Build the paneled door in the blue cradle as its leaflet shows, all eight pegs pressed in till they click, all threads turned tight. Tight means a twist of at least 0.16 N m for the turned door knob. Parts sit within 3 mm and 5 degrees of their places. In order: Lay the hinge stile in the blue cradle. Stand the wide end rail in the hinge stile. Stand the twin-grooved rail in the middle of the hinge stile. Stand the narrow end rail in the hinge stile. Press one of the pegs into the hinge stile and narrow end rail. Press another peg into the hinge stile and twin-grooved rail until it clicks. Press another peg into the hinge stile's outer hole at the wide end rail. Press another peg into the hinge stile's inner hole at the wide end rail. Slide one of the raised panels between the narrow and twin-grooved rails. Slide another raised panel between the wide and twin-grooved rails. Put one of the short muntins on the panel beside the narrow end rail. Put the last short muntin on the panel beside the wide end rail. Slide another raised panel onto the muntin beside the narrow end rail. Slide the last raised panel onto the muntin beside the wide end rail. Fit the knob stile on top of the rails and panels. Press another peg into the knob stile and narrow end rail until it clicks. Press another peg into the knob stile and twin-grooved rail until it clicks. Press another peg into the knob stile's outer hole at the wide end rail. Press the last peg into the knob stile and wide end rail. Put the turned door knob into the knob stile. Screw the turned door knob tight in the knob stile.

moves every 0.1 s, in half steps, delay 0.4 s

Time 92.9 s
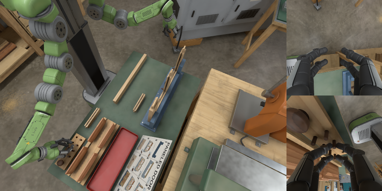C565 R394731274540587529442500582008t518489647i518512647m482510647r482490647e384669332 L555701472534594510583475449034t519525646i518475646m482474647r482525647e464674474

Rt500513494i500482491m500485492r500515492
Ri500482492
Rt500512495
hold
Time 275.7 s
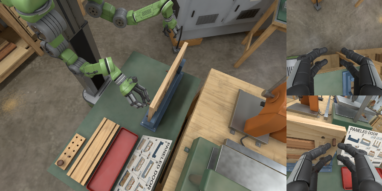C565 R504674322570548447454474415016t519484647i518516647m482514647r482486646e404689385 L556701472534593510583475449035t519525646i518474647m482474647r482525647e463671474

R502500499i500494500m500495500r500505500
R506500495t500502499i500497499m500497499r500502499
R509498495t500506497i500491496m500491496r500508496
R509498495
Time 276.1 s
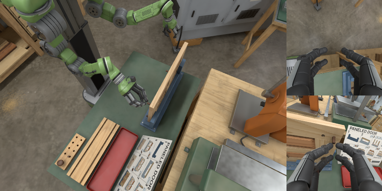C565 R502674322570548447454474415005t519490647i518511647m482510647r482490647e403689386 L556701472534593510583475449035t519525646i518474647m482474647r482525647e463671474

R509498495t500505499i500494498m500494498r500506498
R509498492t500506497i500491496m500491496r500509496
R514500492t500510495i500485493m500485493r500515493
R517502489t501512494i500482491m500483491r500518491
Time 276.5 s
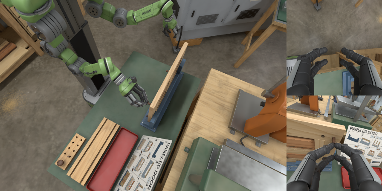C565 R503674321570548447454474415000t519495647i518507647m482506647r482493646e404689385 L556701472534593510583475449035t519525646i518474647m482474647r482525647e463671474

R518502488r500517492
R503502497t501511495
hold
R505502496
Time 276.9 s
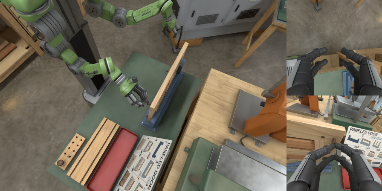C565 R504674321570548447454474415000t518496646i518507647m482505647r482494646e405688384 L555701472535593510583475449035t519525646i518474647m482474647r482525647e463671474

hold
hold
hold
R499498498e495488504
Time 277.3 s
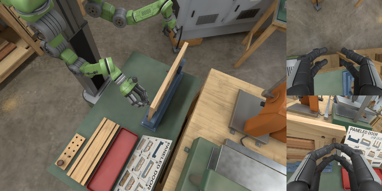C565 R504674321570548447454474415000t518497646i518507646m482505646r482494646e405689384 L555701472534593510583475449035t519525646i518474647m482474647r482525647e463671474

R490494503503502500500e489488506
R477494506504504499500e483494508
R464498506507504499500i500483492e483502508
R455502498514508499500t500505497i500489495m500490495r500510495
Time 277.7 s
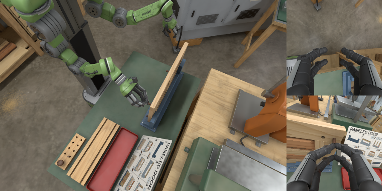C565 R504674321570548447454474415000t518497646i518507646m482505646r482494646e405689384 L555701472534593510583475449035t519525646i518474647m482474647r482525647e463671474

R450510489520514499500t500495499i500501498m500502498r500498498
R451520478524518498500t500488500i500509500m500511500r500490500
R454526468529522497500t500489501i500510501m500511501r500489501
R454528465530524496500m500509501
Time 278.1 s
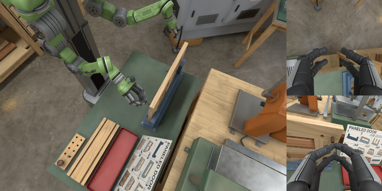C565 R500674322569549447453476415000t518496646i518507646m482505646r482494646e401687386 L556702472534593510583475449035t519525646i518474647m482474647r482525647e463671474

R454526465530524496500
R452526466530524496500
R452526466530524496500
R452524466529526497500
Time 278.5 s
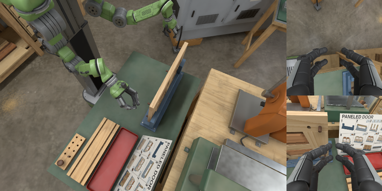C565 R491677319565556448444490418007t518488646i518511646m482511646r482489646e399687387 L556701472534593510583475449035t519525646i518474647m482474647r482525647e463671474

R452522466529526497500
R452522466529526497500
R450522466529526497500
R450522466529526497500
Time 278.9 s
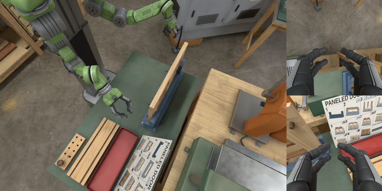C565 R481683311558565452430510429017t518483647i518516647m482517646r482483647e400686385 L556701472534593510583475449035t519525646i518474647m482474647r482525647e463671474

R450522466529526497500
R448522467529526497500
R447522466529526497500
R447522466529526497500
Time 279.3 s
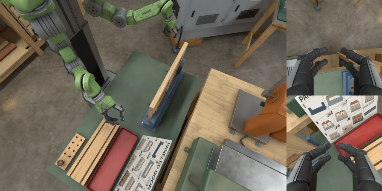C565 R469689303550575457418527450017t518483647i518516647m482517646r482483647e401685382 L556701472534593510583475449035t519525646i518474647m482474647r482525647e463671474

R447524466529524497500
R444524466529526497500
R444524466529526497500
R444526466529526497500
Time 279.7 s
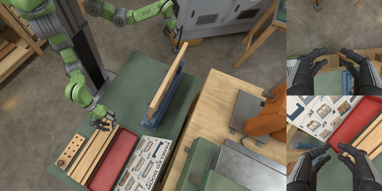C565 R458695296545582466411538474017t518483647i518516647m482517646r482483647e402684376 L556701472534593510583475449035t519525646i518474647m482474647r482525647e463671474

R444526466529526497500
R443526464529526497500
R443528464529524497500
R444528466527524499500
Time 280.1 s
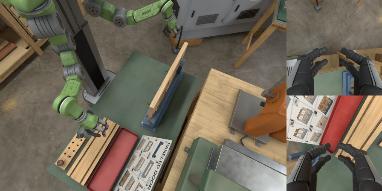C565 R448699290542587475410543496017t518483647i518516647m482517646r482483647e402682369 L556701472534593510583475449035t519525646i518474647m482474647r482525647e463671474

R444528466528526500500
R442528467528526500500
R442526467528526500500
R442526470528526500500
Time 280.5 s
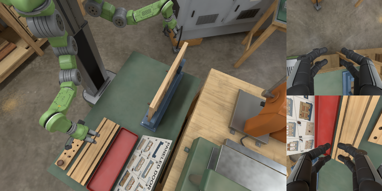C565 R435707281541591488413543526017t518483647i518516647m482517646r482483647e400679359 L556701472534593510583475449035t519525646i518474647m482474647r482525647e463671474

R442524470528526500500
R441524471527526501500
R441524471527526501500
R442524472528524503500
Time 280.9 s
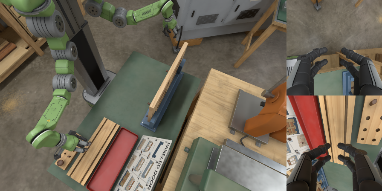C565 R423713274540591501421535550017t518483647i518516647m482517646r482483647e396675348 L556701472534593510583475449035t519525646i518474647m482474647r482525647e463671474

R443520474527524504500
R448518477524522504500
R456514481519518505500
R467508488514514504500
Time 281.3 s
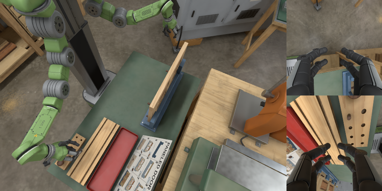C565 R410719267542590513433521571017t518483647i518516647m482517646r482483647e391669336 L556701472534593510583475449035t519525646i518474647m482474647r482525647e463671474

R478504492508508504500
R490502498504504502500
hold
hold
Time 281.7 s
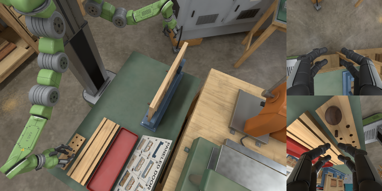C565 R400723263543587523443506582017t518483647i518516647m482517646r482483647e385659323 L555701472534593510583475449035t519525646i518474647m482474647r482525647e463671474

hold
hold
hold
R499496506
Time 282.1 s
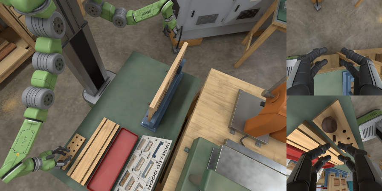C565 R397724261543586526448500585017t518483647i518516647m482517646r482483647e383656319 L556701472534593511583475449035t519525646i518474647m482474647r482525647e463671474

hold
hold
hold
R501506504
R504514505
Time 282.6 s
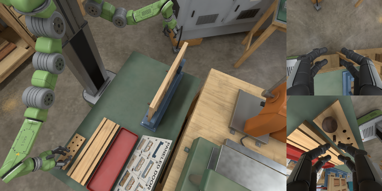C565 R397724261543587526448500585017t518483647i518516647m482517646r482483647e383656320 L556701472534593511583475449035t519525646i518474647m482474647r482525647e463671474

R504524505
R504526505
R502522506
R503512503
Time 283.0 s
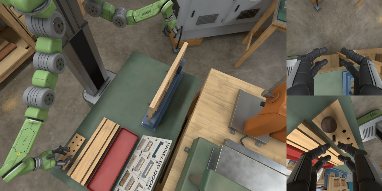C565 R397725262543587526448500585017t518483647i518516647m482517646r482483647e383657320 L556701472534593511583475449035t519525646i518474647m482474647r482525647e463671474

hold
hold
hold
hold
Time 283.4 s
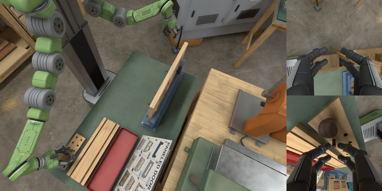C565 R398730262543587526448500585017t518483647i518516647m482517646r482483647e384658320 L556701472534593511583475449035t519525646i518474647m482474647r482525647e463671474

Rt500504500i500497500m500498500r500503500
Rt500506500i500495500m500495500r500505500
Rt500506500i500494500r500505500
Rt500506500i500494500m500495500r500506500
Rt500501500i500499500m500495500r500506500
Rm500495500r500506500
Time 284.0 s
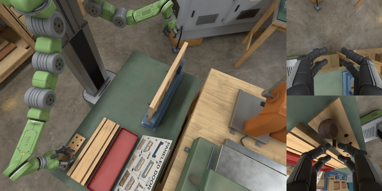C565 R398731262543587526448500585016t518484647i518516647m482517646r482483647e384658320 L556701472534593511583475449035t519525646i518474647m482474647r482525647e463671474

Rt500500499m500495500r500506500
R500500503499500498500m500495500
Rt500504499i500494498m500497499r500504498
Rt500509497i500488495m500491495r500509495
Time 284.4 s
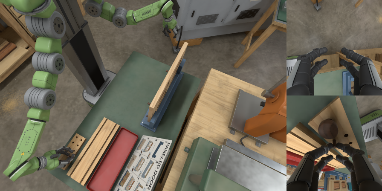C565 R398731262543587526448500585007t518489648i518513648m482511647r482490647e384658320 L556701472534593511583475449035t519525646i518474647m482474647r482525647e463671474

Rt500512495i500482492m500486492r500515491
Rt500512494i500482491m500485492r500516491
R500496503i500482492
Rt500512495
